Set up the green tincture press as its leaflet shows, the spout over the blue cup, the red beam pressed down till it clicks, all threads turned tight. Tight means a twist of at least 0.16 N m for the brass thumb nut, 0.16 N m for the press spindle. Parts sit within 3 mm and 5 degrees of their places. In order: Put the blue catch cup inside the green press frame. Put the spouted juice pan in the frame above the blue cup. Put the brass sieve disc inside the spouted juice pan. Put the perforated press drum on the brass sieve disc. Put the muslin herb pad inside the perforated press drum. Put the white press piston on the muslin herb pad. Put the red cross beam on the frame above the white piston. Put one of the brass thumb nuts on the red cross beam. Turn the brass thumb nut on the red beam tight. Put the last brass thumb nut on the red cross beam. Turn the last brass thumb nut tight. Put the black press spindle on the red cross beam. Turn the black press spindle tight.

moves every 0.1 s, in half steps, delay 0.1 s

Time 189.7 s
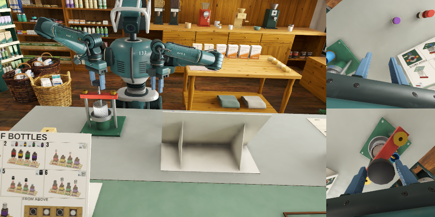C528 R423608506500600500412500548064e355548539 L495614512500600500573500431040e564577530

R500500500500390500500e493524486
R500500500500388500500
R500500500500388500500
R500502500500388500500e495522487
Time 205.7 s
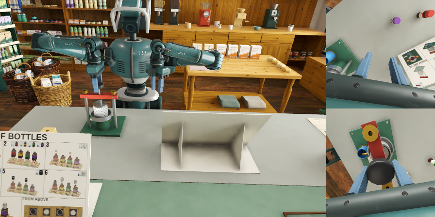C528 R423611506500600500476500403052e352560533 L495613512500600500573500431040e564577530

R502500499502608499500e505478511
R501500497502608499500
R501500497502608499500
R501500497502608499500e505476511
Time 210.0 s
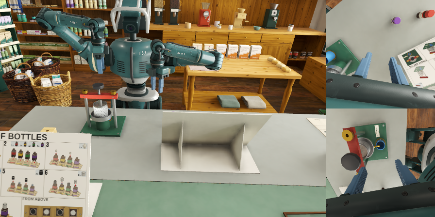C528 R423594527500600500489500599064e353537556 L495614512500600500573500431040e564577530

done
